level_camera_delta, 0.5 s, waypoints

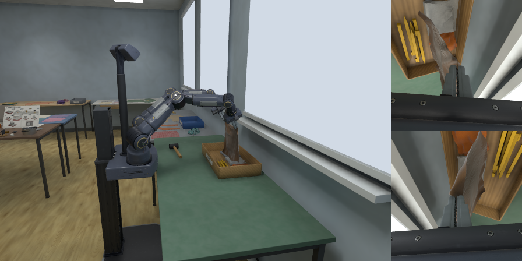R 262 363 1524, 30 82 48, -89 43 -18, 2. L 218 364 1744, 47 81 -35, 88 -43 18, 2. Base. Camera 688, 0 25 97, 100 0 0

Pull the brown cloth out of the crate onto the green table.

R425448484486504511498 L423448494510495517500 B500500500
